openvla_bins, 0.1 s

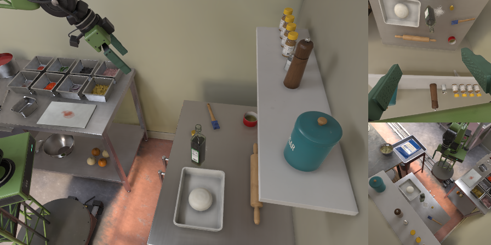R -189 -199 789, 50 51 70, -25 -69 68, 104. Camera 1141, -4 -66 -75

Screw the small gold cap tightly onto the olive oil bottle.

131 139 118 128 131 132 255
